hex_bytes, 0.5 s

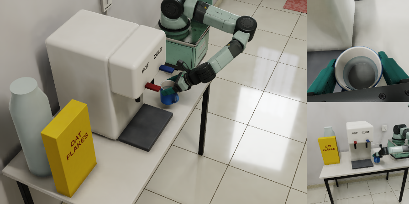R 42 1368 1580, -77 59 26, 32 0 95, 79. Camera 1492, -1 68 73, 100 2 0

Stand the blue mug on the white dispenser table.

66DAF984662480D95A42E
